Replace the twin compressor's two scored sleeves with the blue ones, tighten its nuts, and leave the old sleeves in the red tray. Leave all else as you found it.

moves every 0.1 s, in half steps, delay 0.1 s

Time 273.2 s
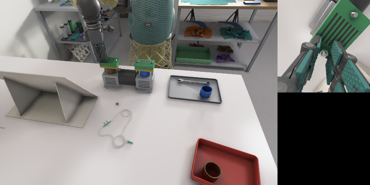C545 R442607423500600500514500401020e373522518

R502500500
hold
hold
R500498500500496500500
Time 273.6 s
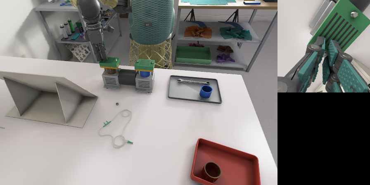C545 R442607423500600500513500401008e373522518

R500498500500464500500
R500498500500422502500
R500498500500400500500
R500498500500398500500
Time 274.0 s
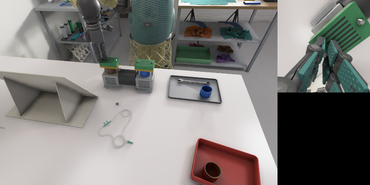C545 R442607423500600500551501414008e370526517

R500500500500396500500e479538493
R500500500500394500500
R500500500500396500500
R500500500500396500500
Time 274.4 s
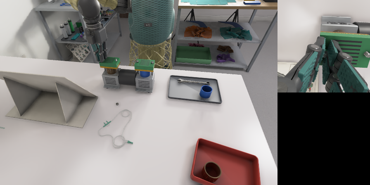C545 R442607423500600501597500476008e366534515

R500500500500396500500
R500500500500396500500
R500500500500396500500e485532494
R500500500500396500500
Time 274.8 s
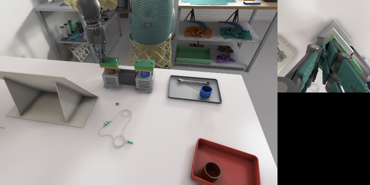C545 R442607423500600500585500552008e363540514

R500500500500396500500
R500500500500396500500
R500500500500396500500
R500500500500396500500
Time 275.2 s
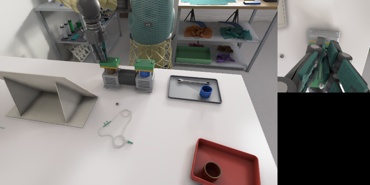C545 R442607423500600500522500598008e361545513

R500500500498396500500e491528495
R500500500498396500500
R500500500500396500500
R500500500500396502500
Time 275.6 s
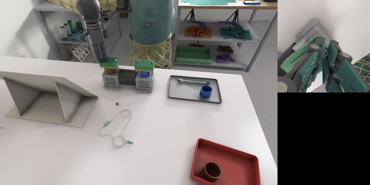C545 R442607423500600500446500584008e360550512

R502500500500394502500
R500500500500396500500e495524495
R500500500500398500500
R500500500500400500500
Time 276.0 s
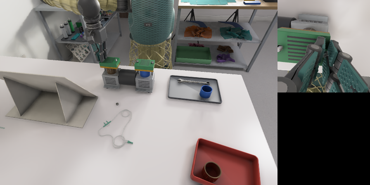C545 R442607423500600500402500520008e359555511

R502500500500402500500
R502500500498400502500
R502500500498426500500
R500500500500468500500
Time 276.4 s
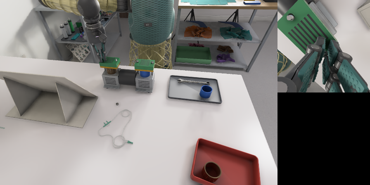C545 R442607423500600500414500449008e358557510

hold
hold
R502500500500500500512
hold
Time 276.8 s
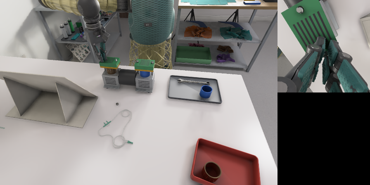C545 R442607423500600500418500443008e358558510

hold
hold
R500500500500510500500e498506500
R500500500500548500500
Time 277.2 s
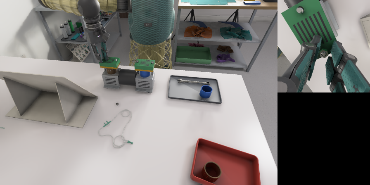C545 R442607423500600500417500443020e358558510

R500500500500584500500
R502500500500598500500
R502500500500600500500
R500498500500600500500e501486504
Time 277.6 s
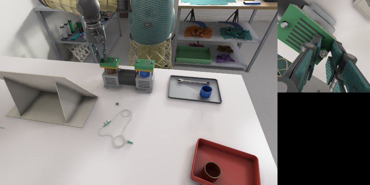C545 R442607423500600500400500502020e359554511

R500498500500600500500
R500500500500602500500
R502498500500602500500
R502500500500600500500
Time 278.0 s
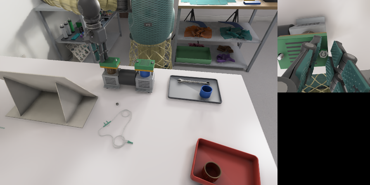C545 R442607423500600500429500571020e360550511

R500500500500600500500
R500498500500600498500e503486505
R502498500498600500500
R502500500500600500500
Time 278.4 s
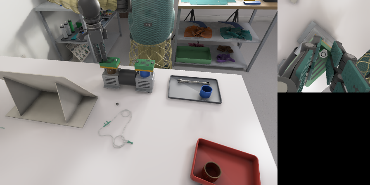C545 R442607423500600500498500600020e361546513

R502498500500600500500
R500498500500600500500
R500500500500602500500e505480507
R500498500500604500500
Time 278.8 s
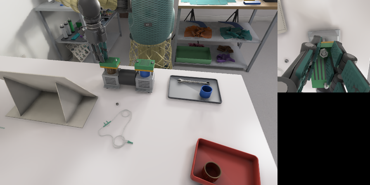C545 R442607423500600500568500573020e363541514

R502500500500606500500
R502498500500606500500
R502498500500606500500
R500498500498604500500e511474508
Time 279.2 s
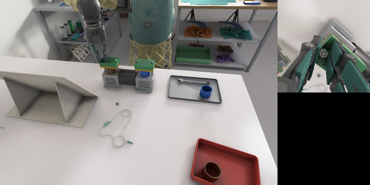C545 R442607423500600501600500501020e366534515

R500500500498606500500
R500498502500606500500
R502498500500606500500
R502500500500604500500
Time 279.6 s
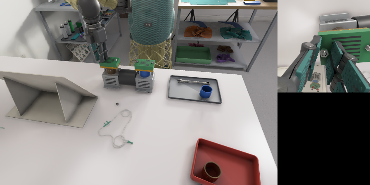C545 R442607423500600500570500428020e369527517

R500500500500604498500
R500498500500586500500e515476506
R502498500500544500500
hold
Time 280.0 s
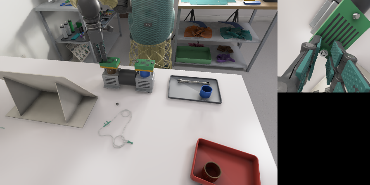C545 R442607423500600500510500400020e373522518

hold
R500498500500500500480
hold
hold
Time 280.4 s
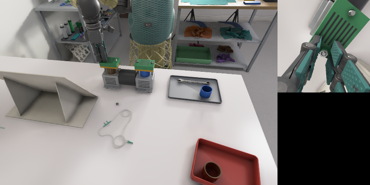C545 R442607423500600500508500400015e372522518

hold
R500500500500494500500
R500500500500460500500
R500500500500418502500
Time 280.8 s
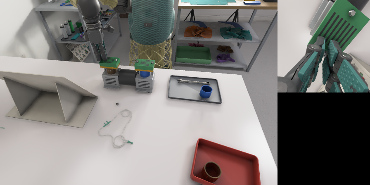C545 R442607423500600500514500401008e372523518

R500500500500398502500
R500500500500394500500
R500500500500396500500
R500500500500396500500
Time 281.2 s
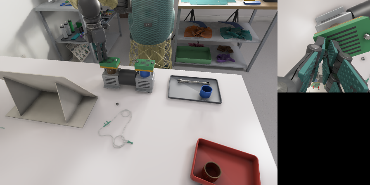C545 R442607423500600500578500438008e368530516

R500500500500396500500
R500500500500394500500e483536491
R500500500500394500500
R500500500500396500500
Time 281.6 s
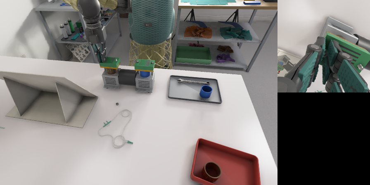C545 R442607423500600500599500513008e364537515

R500500500500394500500
R500500500500394500500
R500502500500394500500
R500502500500396500500
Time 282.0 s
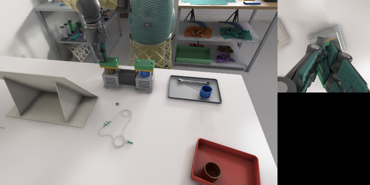C545 R442607423500600500559500581008e362543513

R500502500500396500500e489530494
R500502500500398500500
R500502500500400500500
R500502500498400502500
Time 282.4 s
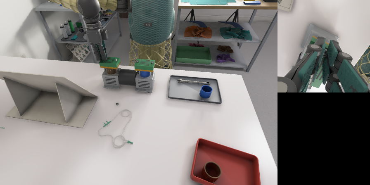C545 R442607423500600500485500599008e361548512

R500502500498400502500
R500502500500400500500
R500502500500400500500e495526493
R502502500500398502500
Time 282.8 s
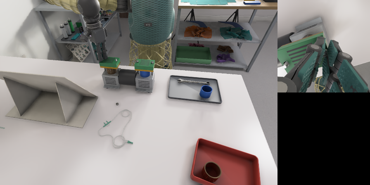C545 R442606423500600500421500561008e359552511

R500502500500398502500
R502502500500400500500
R500502500500400500500
R500502500500400502500e497522493
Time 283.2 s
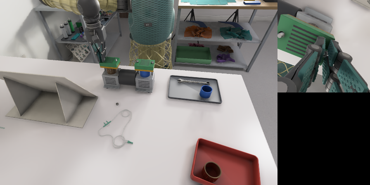C545 R442606423500600500401500489008e359556510

R502502500500416502500
R502502500500454500500
hold
hold
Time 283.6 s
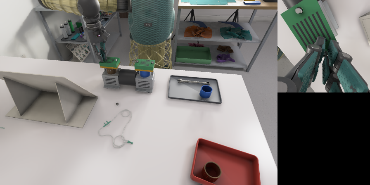C545 R442606423500600500418500443008e358559510

R500502500500500500512
hold
R502500500500502500500
hold
